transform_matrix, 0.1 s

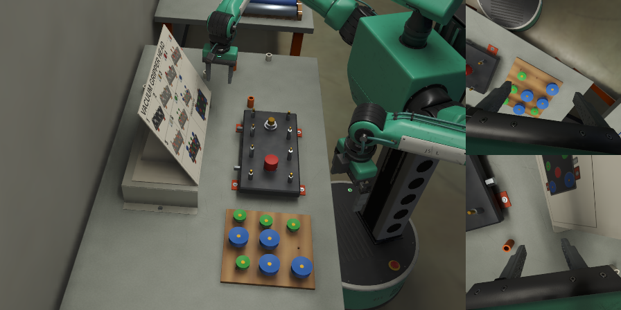R 558 -273 127, 0 0 -100, 91 -42 0, 62. L 425 381 264, 0 0 -100, 0 100 0, 110. Base. Camera 945 1016 1151, -23 -65 -72, -96 28 5
right matrix: 0.416 0.910 -0.003 0.558 0.910 -0.416 0.002 -0.273 0.001 -0.004 -1.000 0.127; gripper: 0.062
left matrix: -1.000 -0.001 -0.002 0.425 -0.001 1.000 -0.002 0.381 0.002 -0.002 -1.000 0.264; gripper: 0.110
base: 0.000 0.000 0.000

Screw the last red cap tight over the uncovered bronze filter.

right matrix: 0.259 0.966 0.003 0.569 0.966 -0.259 -0.003 -0.329 -0.002 0.004 -1.000 0.123
left matrix: -1.000 -0.001 -0.001 0.425 -0.001 1.000 0.000 0.381 0.001 0.000 -1.000 0.264
